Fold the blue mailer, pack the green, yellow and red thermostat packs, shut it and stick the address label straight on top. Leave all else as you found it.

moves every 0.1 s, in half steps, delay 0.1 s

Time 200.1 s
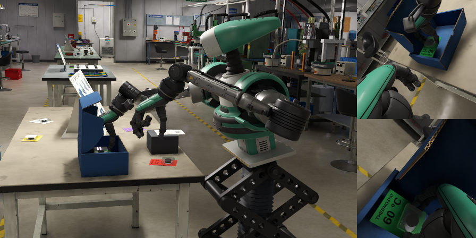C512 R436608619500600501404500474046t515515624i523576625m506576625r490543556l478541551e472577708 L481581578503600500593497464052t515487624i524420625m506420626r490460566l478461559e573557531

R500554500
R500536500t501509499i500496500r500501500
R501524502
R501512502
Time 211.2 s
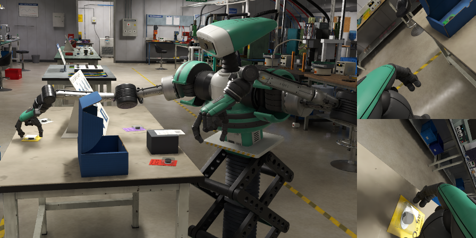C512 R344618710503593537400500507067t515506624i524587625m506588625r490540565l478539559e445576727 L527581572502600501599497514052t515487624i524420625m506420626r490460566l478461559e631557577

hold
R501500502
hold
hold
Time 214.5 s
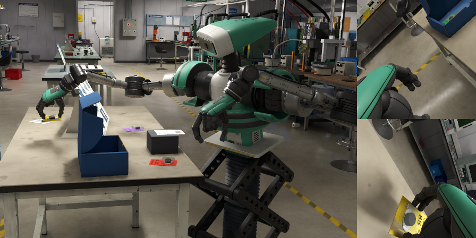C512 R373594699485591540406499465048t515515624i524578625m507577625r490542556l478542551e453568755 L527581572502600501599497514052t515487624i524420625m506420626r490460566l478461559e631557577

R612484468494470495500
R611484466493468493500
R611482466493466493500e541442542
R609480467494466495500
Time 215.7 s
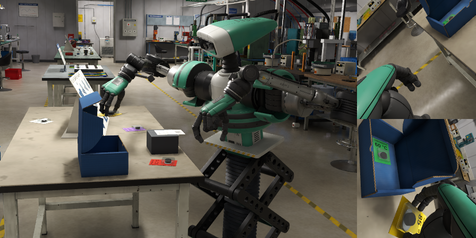C512 R437583676471595514455500411048t515515624i524578625m507577625r490543556l478542551e470546775 L527581572502600501599498514052t515487624i524420625m506420626r490460566l478461559e631557576

R543494446499466498500
R531496454499472498500
R517498471499482498500
Rt502509499i499494500
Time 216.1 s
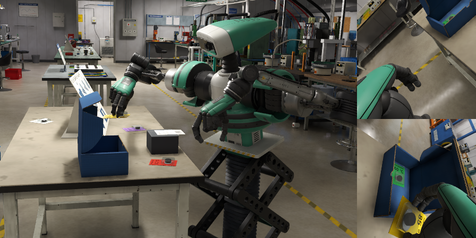C512 R446582664470595507478500402048t515515624i524578625m507577625r490543556l478542551e461555767 L527581572502600501599497514052t515487624i524420625m506420626r490460566l478461559e631557576

hold
R501498502
R502500496
R508512470501490504500
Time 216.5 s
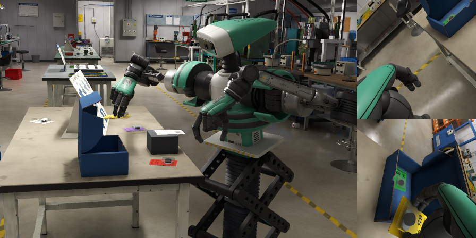C512 R447582663470595505482500402048t517515624i524578626m507577625r490543556l478542551e460556766 L527581572502600501599498514052t515487624i524420625m506420626r490460566l478461559e631557576

R512524440503480508500
R506538418501472509500e452574414
R488546410500468507500e465562422
R457550425499474506500
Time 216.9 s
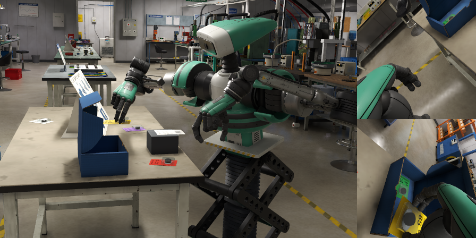C512 R448587652466594502494500400048t517515624i524578626m507577625r490543556l478542551e452568754 L527581572502600501599497514052t515487624i524420625m506420626r490460566l478461559e631557576

R431554443499484506500
R431570465t499509499
R450588481498498501500
R474592494
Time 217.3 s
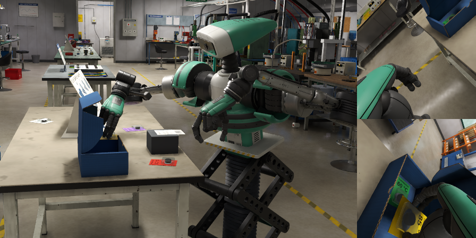C512 R437599639463593498507500400048t517515624i524578626m507577625r490543556l478542551e449576745 L527581572502600501599498514052t515487624i524420625m506420626r490460566l478461559e631557576

R490586500
R498564504
R500542503
R498518501
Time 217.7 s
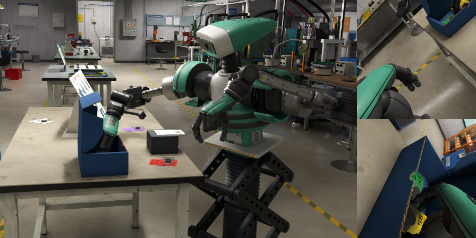C512 R434616638463593497507500400048t516515624i524578626m507577625r490543556l478542551e451580747 L527581572502600501599498514052t515487624i524420625m506420626r490460566l478461559e631557576

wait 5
R501498502
hold
hold
hold
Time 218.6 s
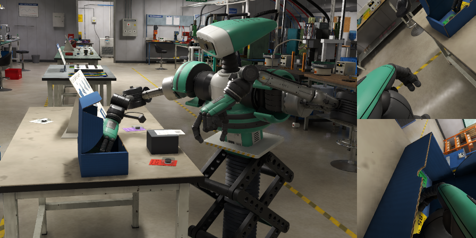C512 R434618639463593497507500400048t516515624i524578626m507577625r490543556l478542551e452581747 L527581572502600501599497514052t515487624i524420625m506420626r490460566l478461559e631557576

Rt500504500i500497500m500498500
Rt500499500i500501500m500499500
Rm500501500
Rt500499500i500502500m500502500
Rt500498500i500503500m500503500
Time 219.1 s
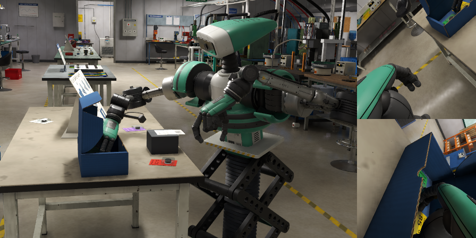C512 R434618639463593497507500400050t516513625i524579626m507578626r490543556l478542551e452581747 L527581572502600501599497514052t515487624i524420625m506420626r490460566l478461559e631557576

Rt500497500i500504500m500503500
Rt500495500i500506500m500506500r500500503l500499503
Rr500499504
Rr500498507l501498506
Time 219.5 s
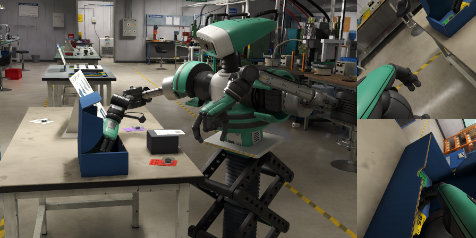C512 R434618638463593497507500400057t516510625i524583626m507582626r490543557l478542551e452581747 L527581572502600501599498514052t515487624i524420625m506420626r490460566l478461559e631557576

Rt499499500l500499503
Rr500501503l500500503
Rr500500502l500500502
Rr500500502
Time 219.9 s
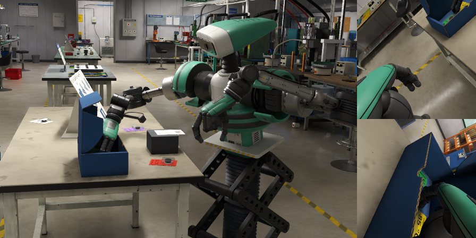C512 R434618638463593497507500400063t515508625i524586626m507585626r490542563l478540557e452581747 L527581572502600501599497514052t515487624i524420625m506420626r490460566l478461559e631557576

Rr500499503
Rr500499501l500500501
R500482500r500499501 L499502508498506501500t500505500i500495500m500495500
R500448500 L493504525497516500500t500507500i500493500m500493500
R503416500l501499501 L489508540494526499500
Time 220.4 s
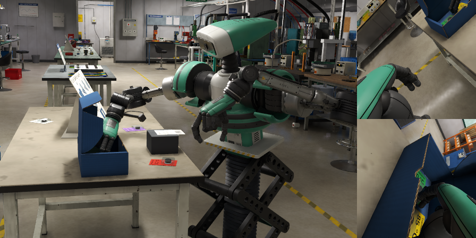C512 R434616638463593497507500400063t515508625i524586626m507585626r490540566l478540559e452581747 L526582573502600500599498511057t515489624i524417626m506417626r490460566l478461559e631557576

R507396503 L486510549493532500500
R525400512500504497500 L485512552492534503500
R555420530501510492500 L485512552494536502500i500499500
R567438546501518484500e502464523 L486512554494536502500
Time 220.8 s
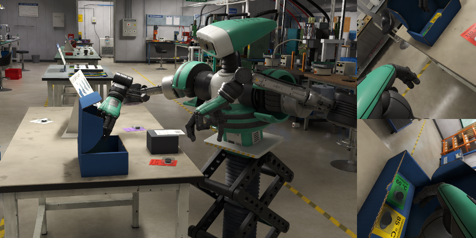C512 R438596640464593498505499400063t515508625i524586626m507585626r490540566l479539559e449576745 L523584583501600495599499488065t515493624i524413625m506413626r490460566l478461559e628558575

R554444553500522476500 L485510555492536503500
R532452553498524470500 L485512555492536503500
R514462551498522465500 L484512553493536505500
R502472545498518465500 L485512552495536503500
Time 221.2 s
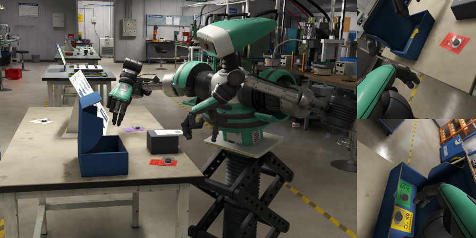C512 R448585651481598501490499401063t515508625i524586626m507585626r490540566l479539559e451569751 L520586594497599489593499463066t515494624i524412625m506413626r490460566l478461559e623559573

R495480538495514469500 L485512552495534503500
R494488526497510478500 L486512549493532505500
R496494512 L487510544495530506500
R500498503499502496500 L491506529498522504500
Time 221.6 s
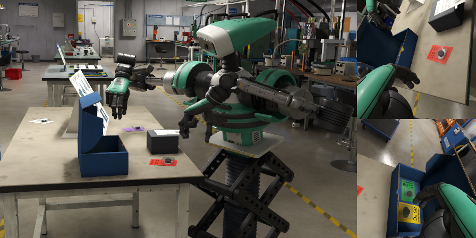C512 R448582658499600500481500402063t515508625i524586626m507585626r490540566l479539559e456562761 L517589605491599486581499441066t515494624i524412625m506413626r490460566l478461559e617562570

L495502513
R500500500500500500500
hold
hold
B500502497
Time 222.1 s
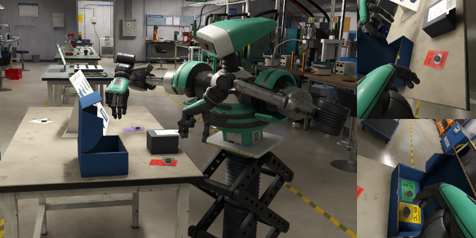C512 R448582658500600500480500402063t515508625i524586626m507585626r490540566l479539559e456561761 L516589608489599487577500436066t515494624i524412625m506413626r490460566l478461559e614563569

B501505487
L502500499 B502511472
B503517457
B504522445
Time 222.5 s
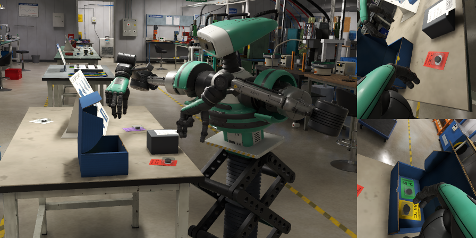C512 R448582661500600500477500403063t515508625i524586626m507585626r490540566l479539559e460561764 L514589608488598487574500433066t515494624i524412625m506413626r490460566l478461559e611563566

B506525435
B507528428
B507529425
B506528426
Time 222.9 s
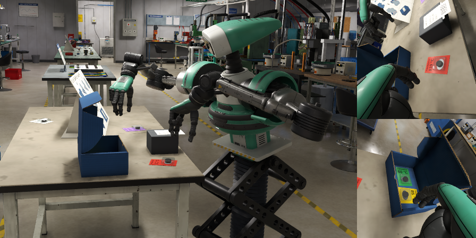C512 R450582674500600500460500409063t515508625i524586626m507585626r490540566l479539559e480561773 L505589610486598490561500421066t515494624i524412625m506413626r490460566l478461559e592563551

B506527429
B505525435
B504521444
B503516457
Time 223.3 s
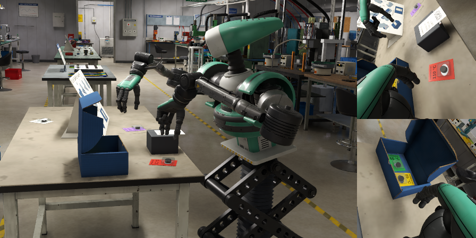C512 R454582688500600500441500419063t515508625i524586626m507585626r490540566l479539559e504561779 L495589615484599493543500410066t515494624i524412625m506413626r490460566l478461559e568563539

B503511471
B501506486
hold
hold
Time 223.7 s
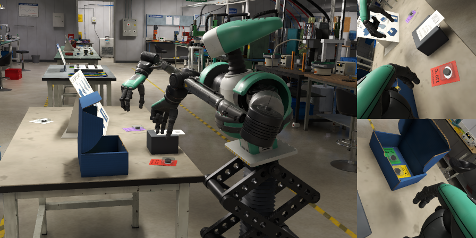C512 R457582695500600500434500425063t515508625i524586626m507585626r490540566l479539559e515561781 L490590617484599494534500406066t515494624i524412625m506413626r490460566l478461559e557563535

hold
hold
hold
L504508524498510504500
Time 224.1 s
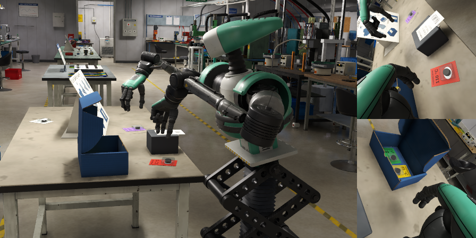C512 R457582695500600500434500425063t515508625i524586626m507585626r490540566l479539559e515561781 L491589618484599494535500406066t515494624i524412625m506413626r490460566l478461559e557563535

L510518549499520508500
L514532568498528511500
L513542571496532512500
L512548570498534514500
